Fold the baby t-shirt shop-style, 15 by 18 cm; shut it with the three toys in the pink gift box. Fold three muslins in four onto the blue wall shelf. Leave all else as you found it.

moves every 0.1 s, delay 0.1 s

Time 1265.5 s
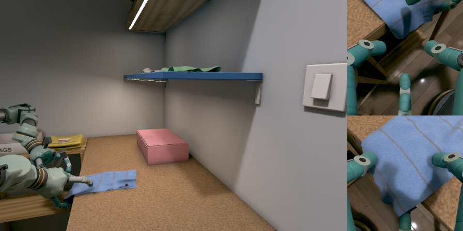C510 R416598424537557573564541435081t500450647i541524647m459524647e390545314 L387597447573557462486459410059t500538647i533481646m468481646e305549526

R495498497t500505500i496497500m504497500
R496497497t500505500m503498500
R496496497t500506499i492495499m508495499
R496496497t500501500i498499500m501499500
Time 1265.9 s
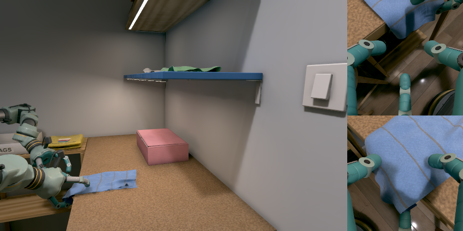C510 R415597423537557573564541435070t500457647i537521647m463521647e390545313 L388597447573557462486459410059t500538647i533481646m468481646e305549526

R496496497t500505500i496498500m504498500
R497496497t500506500i494497499m506497499
R497496498t500501500i499500500m501499500
R496496498t500502500i497499500m502499500e500496500
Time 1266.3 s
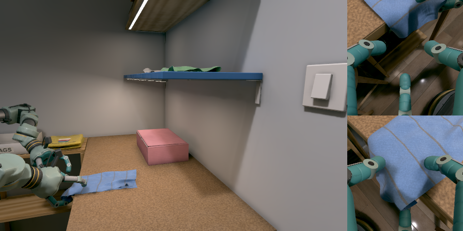C510 R414596423537557573564541435057t500462646i531518646m469518646e389544312 L387597447573557462486459410059t500538647i533481646m468481646e305549526

R496496498t500509498i490494498m510494498e500496500
R496496497t500504500i497498500m503498500e500496500
R496497497t500504501i497498501m503498501
R496496497t500501500i498499500m502499500
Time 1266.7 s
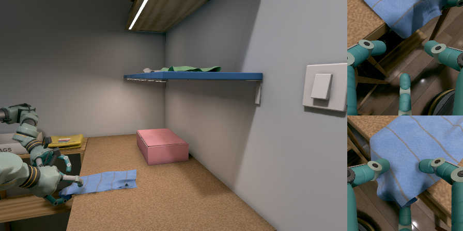C510 R413595422537558573564541435046t500467646i526515646m473515645e389543311 L388597447573557462486459410059t500538647i533481646m468481646e305549526

Rt500508498i490494497m510494497
R497497498t500501500i499500500m501500500
R497496498t500507499i493496498m507496498
Rt500498501i504502502m496502502
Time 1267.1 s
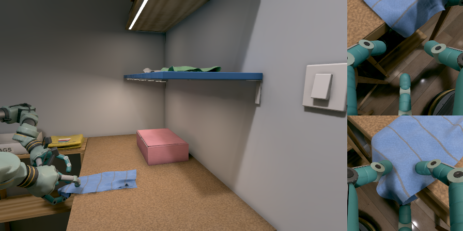C510 R412595421537557573564541435037t500471646i522513645m478513645e389542310 L388598447573557462486459410059t500538647i533481646m468481646e305549526

R499498499t500499501
hold
Rt500500501m499501501
hold
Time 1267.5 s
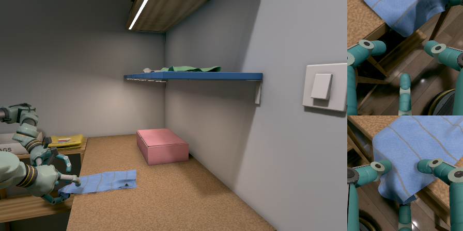C510 R412594421537557573564541435041t500471647i525514647m475514647e389542310 L388597447573557462486459410059t500538647i533481646m468481646e305549526

R498498499
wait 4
R499498499t500502500i498499500m502499500
R498498499t500504498i496498498m505497498
R497498499t500504500i497499500m503498500
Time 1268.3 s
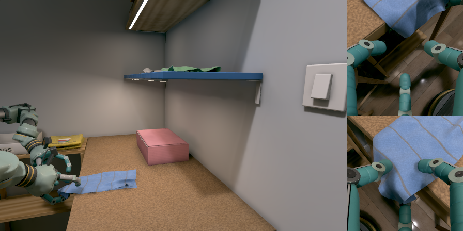C510 R411594421537557573564541435040t500472647i525514647m476514647e389542310 L388597447573557462486459410059t500538647i533481646m468481646e305549526

R497498499t500505498i494497498m506496497
R497498498t500511496i487492494m513492494
R497498498t500504501i497498501m503498501
R497498498
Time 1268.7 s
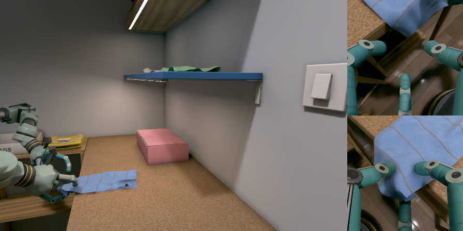C510 R410594420537557573564541435019t500481644i515509643m486508643e389542309 L388597447573557462486459410059t500538647i533481646m468481646e305549526

Rt500501500i498499500m502499500
R497499499t500514493i483490490m518490490
R497499499t500516492i480488488m521488488
R497499498t500496502i505503503m496503503
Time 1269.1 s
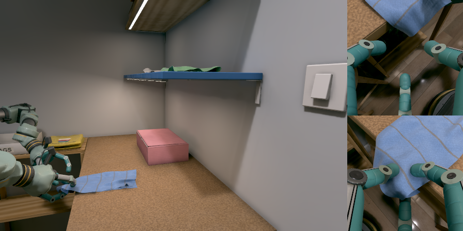C510 R410594420537557573564541435011t500485644i512507643m489506643e388542309 L388597447573557462486459410059t500538647i533481646m468481646e305549526

Rt500501500i497500500m503499499
R498499498t500510495i487494492m514493491
R498499498t500518490i479488485m521488484
R498499498m520489486
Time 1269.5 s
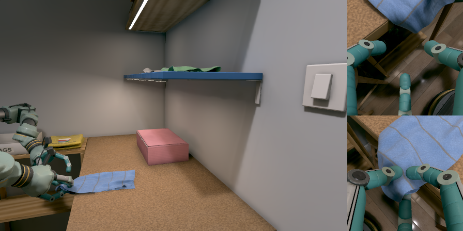C510 R409594420537557573564541435003t500489643i508504642m492504642e388542308 L387597447573557462486459410059t500538647i533481646m468481646e305549526

R498500498i481490487
hold
R498501498t500515492
R498501498
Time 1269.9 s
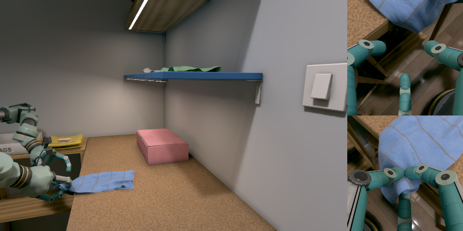C510 R409594419537557573564541435002t500490643i508503642m492503642e388542308 L388597447573557462486459410059t500538647i533481646m468481646e305549526

R498501498i480490486
Rt500515491m521489485
hold
Rt500516491
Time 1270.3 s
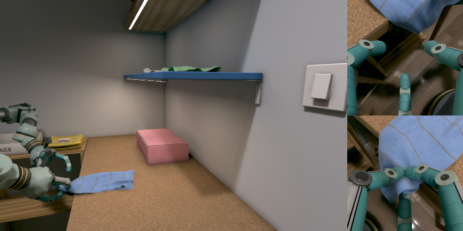C510 R408595419537557573564541435002t500491643i508504643m492504643e388543308 L388597447573557462486459410059t500538647i533481646m468481646e305549526

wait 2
Ri479489485 L501499499
Rm522488484 L503499500t500502500i501499500m498499500
L507500500
L510500500t500503500i502499500m497499500
Rt500516490 L513501500i502499500m498499500
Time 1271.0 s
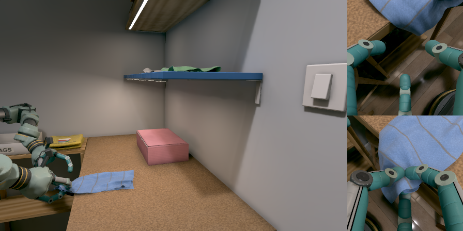C510 R408595419537557573564541435002t500490644i508504643m492504643e388543308 L390598448573557462486459410062t500539647i533480646m466480646e306549526

L515501499t500502500i503499500m498499500
L517500499
L517500499t500503500i503498500m497498500
L517500499
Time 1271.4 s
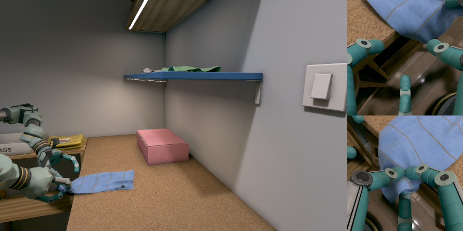C510 R409595419537557573564541435002t500490644i508504643m492504643e388543308 L396598447573557462486459410067t500542647i536479646m464480646e309549524

L517500498t500504500i503498500m497498500
L517500498
L517499497i502499500m498499500
L516499496e515498491
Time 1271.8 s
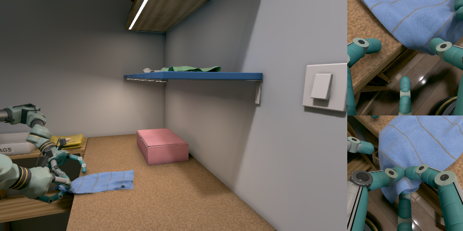C510 R409595419537557573564541435002t500490644i508504643m492504643e388543308 L403599447573557462486459410074t500545647i539477646m461478646e314549521

L514499493e515498491
L512499490e516498490
L511498487t500499500m500500501
L509498486
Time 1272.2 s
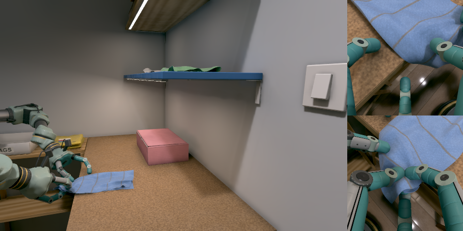C510 R409595419537557573564541435002t500490644i508504643m492504643e388543308 L408599444573557462486459410075t500546647i539477646m460477646e319548518

L505498486t500497500i497502500m503502500
L502499487t500494499i493504499m507504499
L500498489t500486497i483510497m517510496
L499498492t500478494i473515491m527515491
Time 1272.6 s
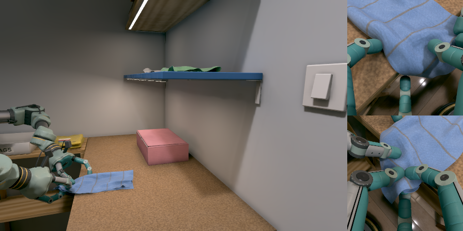C510 R409595419537557573564541435002t500490644i508504643m492504643e388543307 L411599439573557462486459410066t500541646i535479646m465480646e324549515

L498497494t500478494i475515491m525514490
L497497496t500487497i486508495m514508495
L496497497t500496501i494502500m505502500
L496497497t500504503i502497503m496497504
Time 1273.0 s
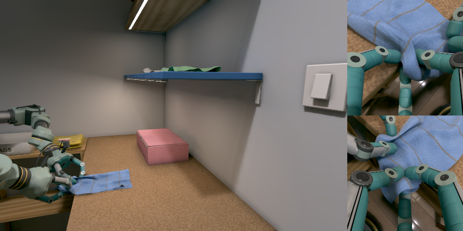C510 R408595419537557573564541435002t500490644i508504643m492504643e388543307 L410598437573557462486459410015t500519641i513494639m488494639e325549514

L495496497t500510504i510493505m489493506
L495496498t500513504i514491506m485491506
L495495499t500508503i511494504m489493504
L496495500
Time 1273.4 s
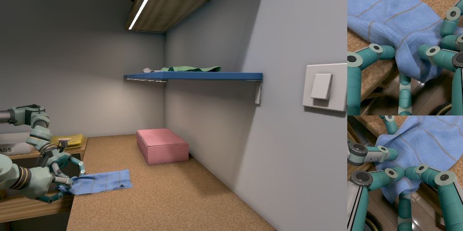C510 R409595418537557573564541435002t500490644i508504643m492504643e388543307 L408597436573557462486459410040t500530646i524486645m477487645e325549514

R499499500 L496495499i501500501m499499501
L495496499t500496499i495503499m505503499
L495496499t500496500i498501500m502501500
L495495499t500495499i495503499m505503499
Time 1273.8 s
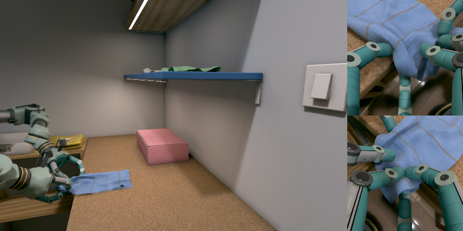C510 R409595419537557573564541435002t500490644i508504643m492504643e388543307 L407596436573557462486459410040t500528646i524486646m476486646e324548515

L495495500t500490496i488507495m512507495
L495495500t500499500i498501500m501501500
L495496500t500494499i493504498m506504498
L497496500t500502502i504497503m496498503
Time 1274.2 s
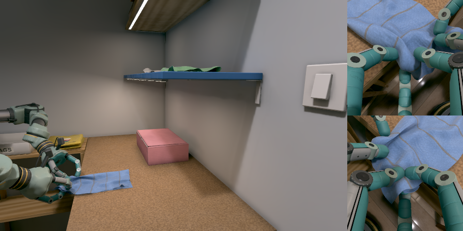C510 R409595419537557573564541435002t500490644i508504643m492504643e388543307 L406595436573557462486459410027t500523645i518490644m482489644e324547515

L498497500t500499500i498501500m502501500
Lt500495498i492504497m508505497
Lt500502501i503498501m497498501
Li505497502m495497502
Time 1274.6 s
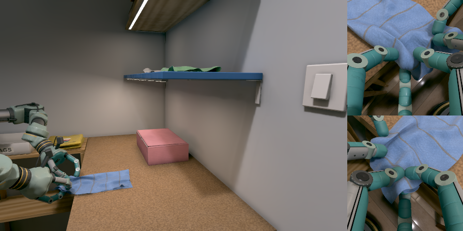C510 R409595419537557573564541435002t500490644i508504643m492504643e388543307 L405594436573557462486459410019t500520644i514492644m485492644e323547516

hold
L499499500
hold
hold
L498499503t500501500
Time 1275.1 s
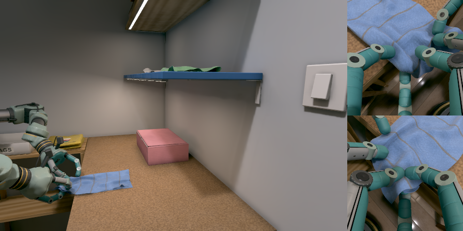C510 R409595419537557573564541435002t500490644i508504643m492504643e388543307 L405594436573557462486459410032t500524646i521488646m479488646e323547516

L497500506t500502500i502499500m499499500
L494501512
L492500518t500503500i503498500m497498500e485498510
L488498523i502499500m498499500e480493513
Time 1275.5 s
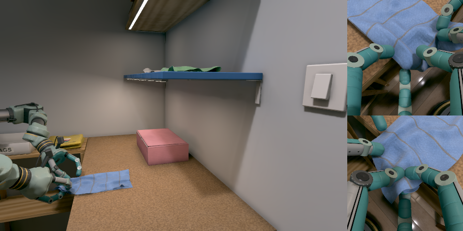C510 R409595419537557573564541435002t500490644i508504643m492504643e388543307 L404595439573557462486459410035t500526646i522487646m478487646e321547517

L486493525500499500500t500503500i503499500m497498500
L490486521500499501500i502499500m498499500
L498477514501498502500t500502500i502499500m498499500
L505473508502498503500
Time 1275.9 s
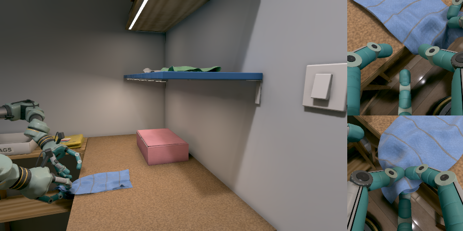C510 R408595419537557573564541435002t500490644i508504643m492504643e388543307 L400592448573558463487459410042t500529646i525486646m475485646e313544522

L510475505503497505500
L515480503502496505500
L520486503502496504500m499500500
L525492502502496504500
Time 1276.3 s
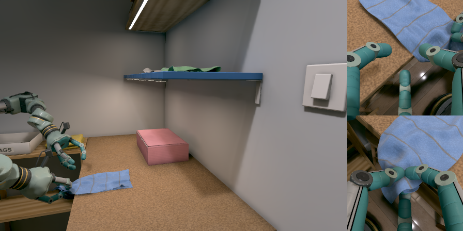C510 R409595419537557573564541435002t500490644i508504643m492504643e388543308 L405583450571563468493460408044t500530646i526485646m474485646e315534521

L530493503502496504500e524486482
L533494502502495504500e525486480
L535494503502495503500e525490479
L534497502501496503500e524494479
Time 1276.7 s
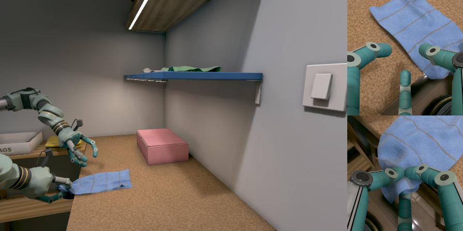C510 R409595419537557573564541435002t500490644i508504643m492504643e388543308 L418581452569568474501463407044t500530646i526485646m474485647e325527512

L532497503501496503500
L531498502501496502500
L530498502501496502500
L529500502501497502500
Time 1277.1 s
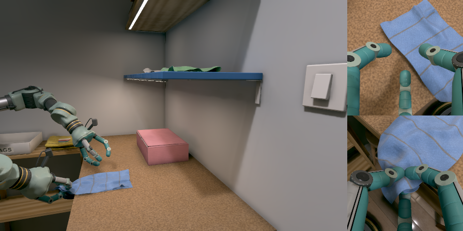C510 R409595419537557573564541435002t500490644i508504643m492504643e388543308 L429581453567570477506464407044t500530646i526485646m474485647e331526507

L529500502501497502500
L529501502501497502500
L529502502501497502500
L527502502501497502500
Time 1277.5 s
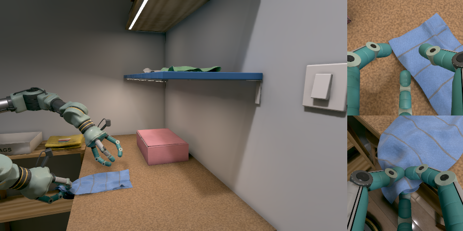C510 R409595419537557573564541435002t500490644i508504643m492504643e388543308 L441582454566573481511465407044t500530646i526485646m474485647e339527498

L523502501
L516501501500498500500
L510501501
L504499500500499500500
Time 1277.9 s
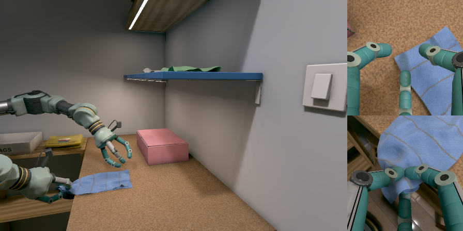C510 R409595418537557573564541435002t500490644i508504643m492504643e388543307 L450583454565574483514466407044t500530646i526485646m474485647e346530490

hold
hold
hold
L500501499
L502504498501500500500
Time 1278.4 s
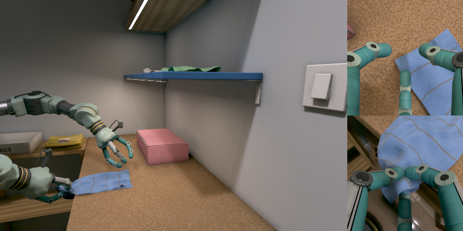C510 R409595418537557573564541435002t500490644i508504643m492504643e388543307 L451583454565574483515466407044t500530646i526485646m474485647e346531489

L504507496
L504507496
L504506497
L503505497
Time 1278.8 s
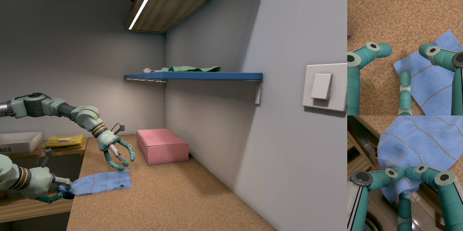C510 R409595418537557573564541435002t500490644i508504643m492504643e388543307 L453587453565575484515467407044t500530646i526485646m474485647e348533486

L501503498
hold
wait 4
L498498501
hold
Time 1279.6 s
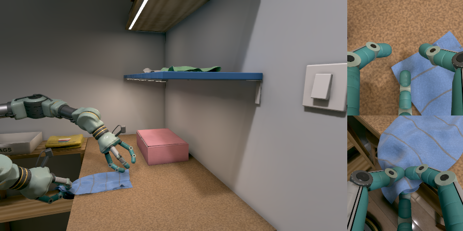C510 R409595418537557573564541435002t500490644i508504643m492504643e388543307 L454588452565574484515467407044t500530646i526485646m474485647e349534485

hold
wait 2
L498500500
L498501500
L498503500
